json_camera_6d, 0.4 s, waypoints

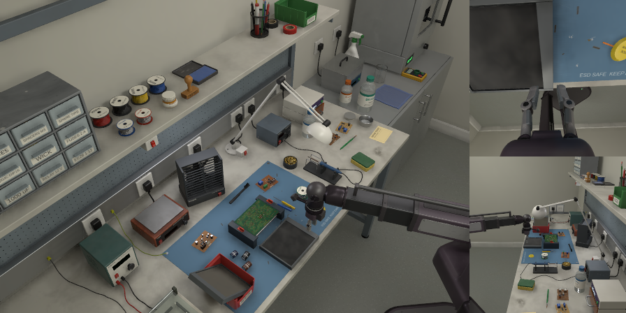R 302 271 1608, 4 74 67, 65 -53 55, 29. Camera 2223, -3 -74 -67
{"arm": {"position": [0.302, 0.271, 1.608], "rotation": [-0.759, -0.417, 0.500, 0.650, -0.528, 0.546], "gripper": 0.029}}

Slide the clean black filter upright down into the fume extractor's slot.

{"arm": {"position": [0.302, 0.291, 1.626], "rotation": [-0.759, -0.417, 0.500, 0.650, -0.528, 0.546], "gripper": 0.032}}
